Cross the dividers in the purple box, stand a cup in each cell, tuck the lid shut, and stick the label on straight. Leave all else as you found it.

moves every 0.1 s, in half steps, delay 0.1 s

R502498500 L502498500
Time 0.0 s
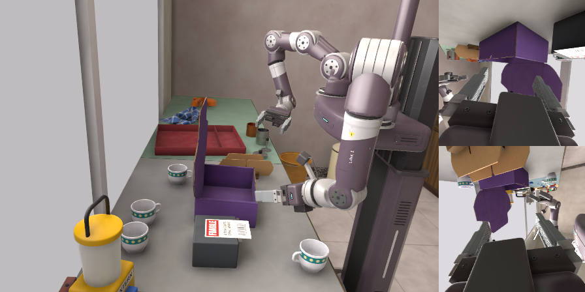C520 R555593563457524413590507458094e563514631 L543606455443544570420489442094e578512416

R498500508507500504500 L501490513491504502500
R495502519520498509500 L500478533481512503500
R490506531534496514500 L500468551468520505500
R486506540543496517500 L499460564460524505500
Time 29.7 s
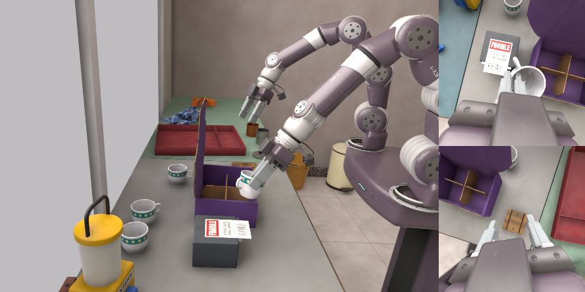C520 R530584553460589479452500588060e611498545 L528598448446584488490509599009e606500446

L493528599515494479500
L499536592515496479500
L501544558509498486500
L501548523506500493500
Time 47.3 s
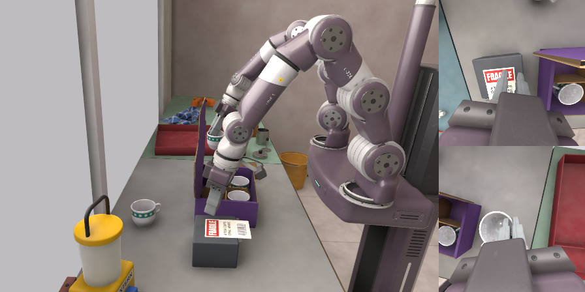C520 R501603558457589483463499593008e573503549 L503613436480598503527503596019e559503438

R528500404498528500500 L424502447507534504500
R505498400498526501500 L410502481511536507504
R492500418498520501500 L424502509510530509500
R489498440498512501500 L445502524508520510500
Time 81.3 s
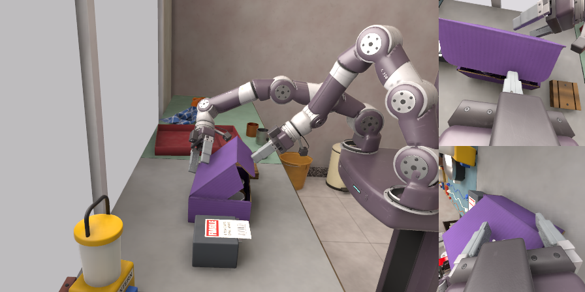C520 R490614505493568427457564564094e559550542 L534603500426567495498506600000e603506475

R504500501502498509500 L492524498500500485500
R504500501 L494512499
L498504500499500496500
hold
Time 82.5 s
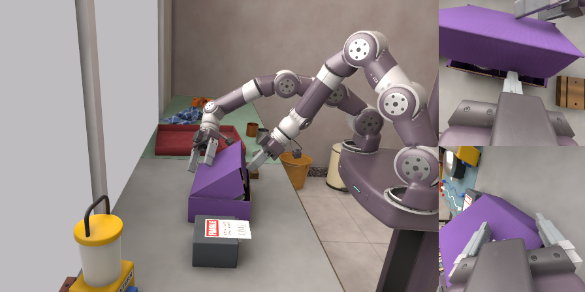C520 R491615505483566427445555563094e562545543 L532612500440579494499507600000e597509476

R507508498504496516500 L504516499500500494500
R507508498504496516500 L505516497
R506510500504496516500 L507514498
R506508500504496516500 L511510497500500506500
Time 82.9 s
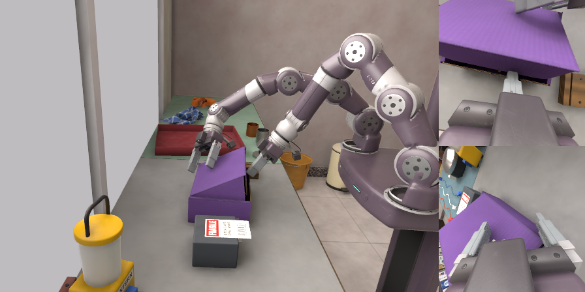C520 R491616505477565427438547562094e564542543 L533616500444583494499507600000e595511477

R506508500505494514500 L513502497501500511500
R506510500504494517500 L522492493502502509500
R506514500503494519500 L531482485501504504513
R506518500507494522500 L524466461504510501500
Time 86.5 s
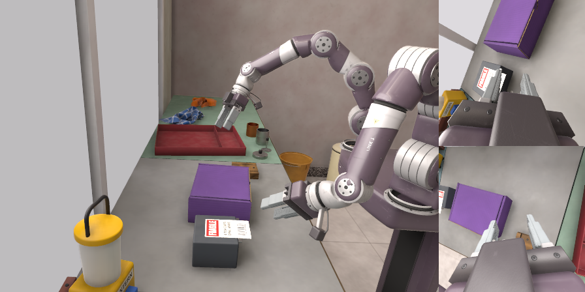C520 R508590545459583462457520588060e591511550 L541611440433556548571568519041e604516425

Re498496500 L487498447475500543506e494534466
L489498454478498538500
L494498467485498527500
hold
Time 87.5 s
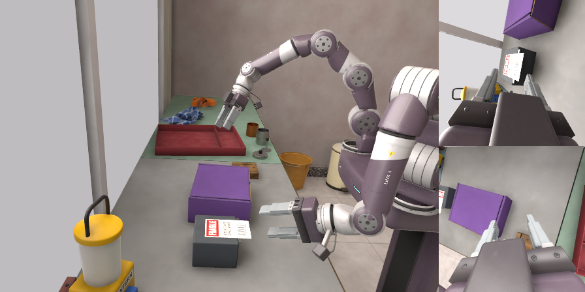C520 R508590545459583462457519588060e591510550 L537611426416537539541591502056e602524417

hold
hold
hold
L487510509
L471522515
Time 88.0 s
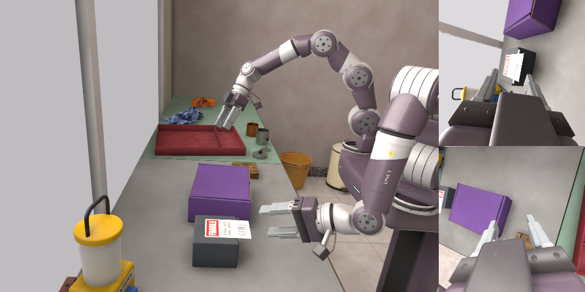C520 R508590545459583462457519588060e591510550 L537611427416537539541591502056e602524417

L465526518
L465524518
L469518517
L474512514
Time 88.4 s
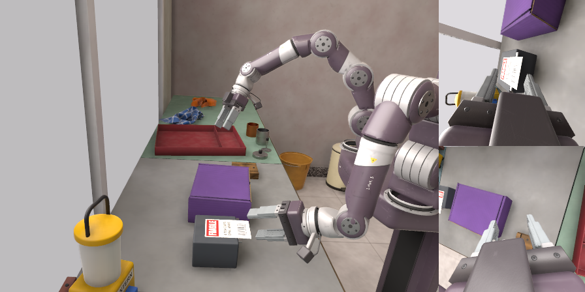C520 R508590545459583462457519588060e591510550 L530616430416537539541591502056e596529418

L483506508
hold
hold
L504498499500500502460
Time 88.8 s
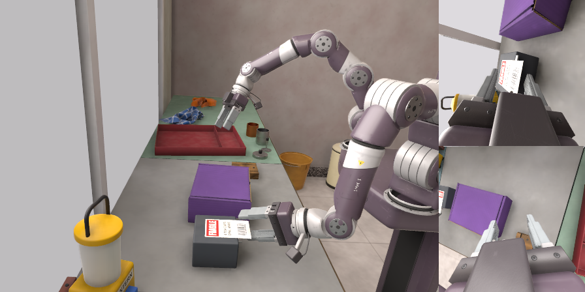C520 R508590545459583462457519588060e591510550 L525618432416537539541591502056e593531419

L502498500500500502460
L500498500500500500460
L498496500500500500479
hold
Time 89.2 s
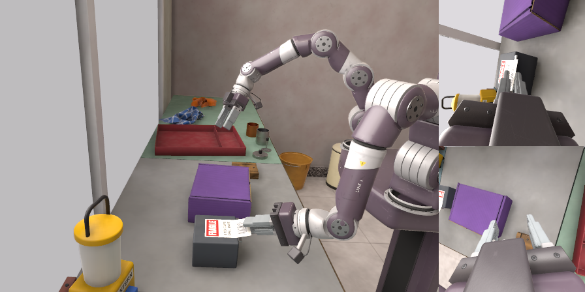C520 R508590545459583462457519588060e591510550 L526618432415537539540591502011e593531419

hold
L500496500
L504480501
L506460501
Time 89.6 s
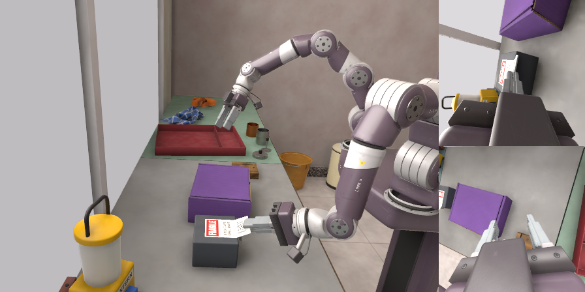C520 R508590545459583462457519588060e591510550 L526618432416537539541591502000e593531419

L512448501
L514436502
L513422505
Re498502500 L509416515500502500500e538434528
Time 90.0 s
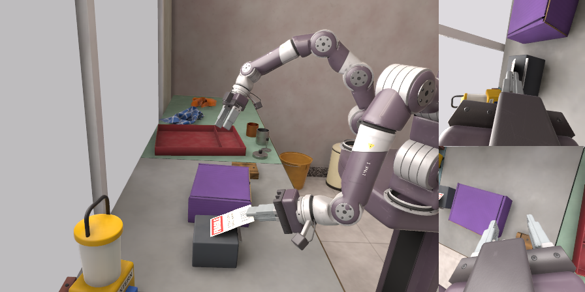C520 R508590545459583462457519588060e591510550 L527610432416537539541591502000e599522422

Re500504500 L497436545501504496500e516442533
Re500504500 L485464577502504492500e496458540
Re500504500 L478486595500504492500e486474546
L476494601500504492500
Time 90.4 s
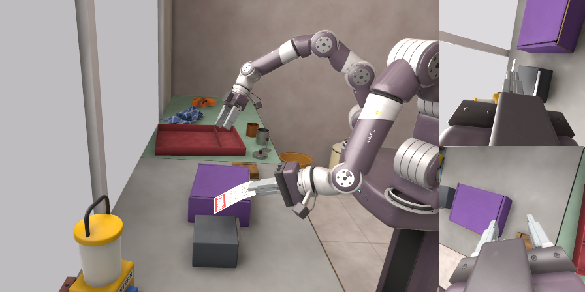C520 R508590545459583462457519588060e591511550 L527595441417540540544590501000e604511430

L476496601501504490500
L476496601501506490500
L477496597500506492500
L477498599500504492500
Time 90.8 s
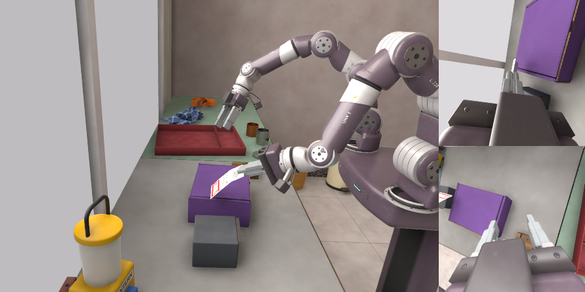C520 R508590545459583462457519588060e591511550 L521594463422546542550586500000e602508440

L476496601501504490500
L478498595501504490500
L481498584502504492500
L486498564501504494500
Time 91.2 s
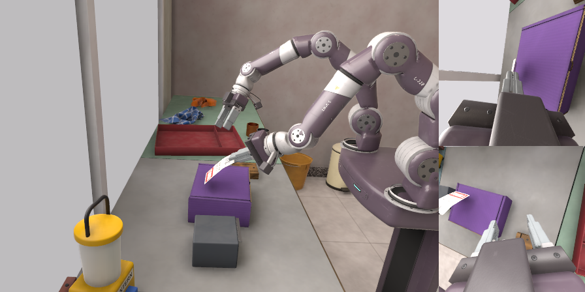C520 R508590545459583462457519588060e591511549 L515594484426551544556583498000e599509449

L493498535
R502498499
L502498500
hold
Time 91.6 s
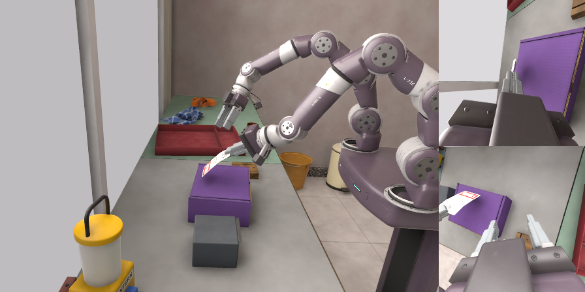C520 R508590545459583462457520588060e591511550 L513594492428553545559581498000e597510453

hold
hold
hold
L501498496
hold
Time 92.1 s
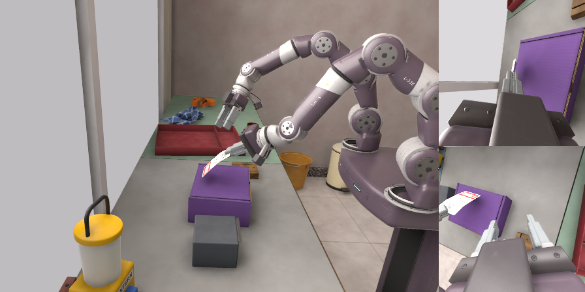C520 R508591545459583462457520588060e591511550 L513594492428553545559581498000e597510453

hold
hold
L506514501
L508532502
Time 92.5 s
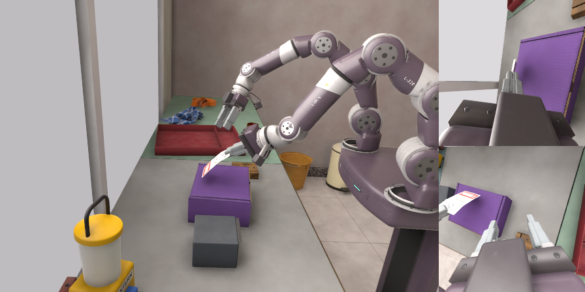C520 R508590545459583462457520588060e591511550 L513594492428553545558581498000e597510453

L510538501
L516536500
L523534500
L525534498
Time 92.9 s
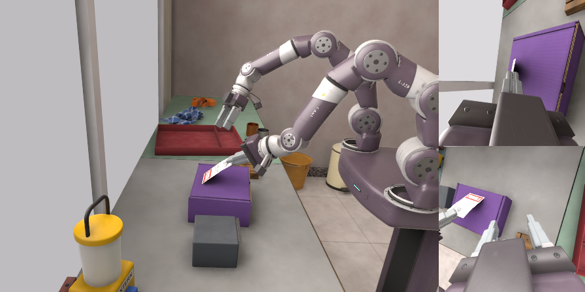C520 R508591545459583462457520588060e591511550 L516603493428553545559581498000e594514454

L521534497
L517534498
L515534500
L513534499500500500511
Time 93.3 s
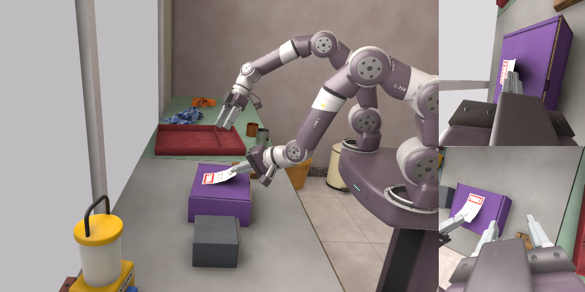C520 R508590545459583462457520588060e591511550 L520610492428553545559581498000e592517456

L509520498
L504506499
hold
L506498500
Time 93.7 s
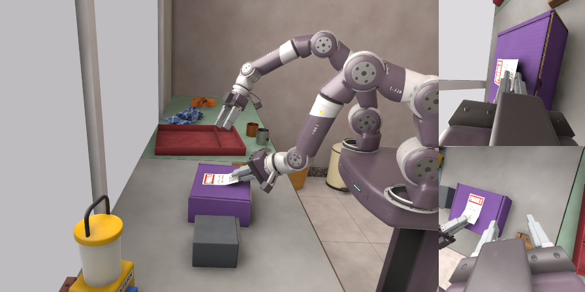C520 R508590545459583462457520588060e591511550 L521614492428553545558581498011e590521457

L521496499
L538494497500500500503
L548488498
L546482497500500498500
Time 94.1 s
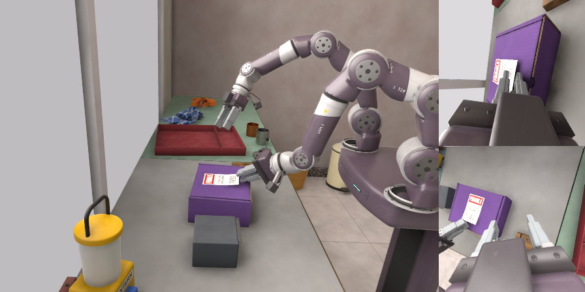C520 R508591545459583462457520588060e591511550 L526613492428553545558581498014e592519457

L529470499502500492500
L508462502502502484500
L483474504503502474500
L466492506502502468500
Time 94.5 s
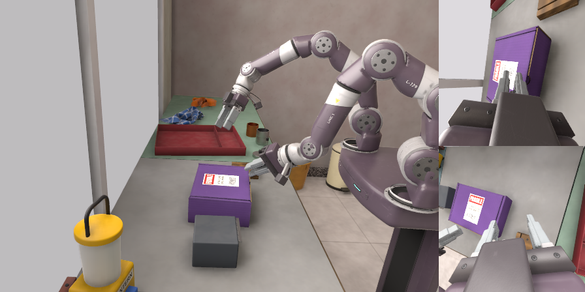C520 R508590545459583462457520588060e591511550 L530607492433558546565576498014e599513455

L458502504503502464500
L456502503503502464503
L456500503503502464500
L458500504505502464494
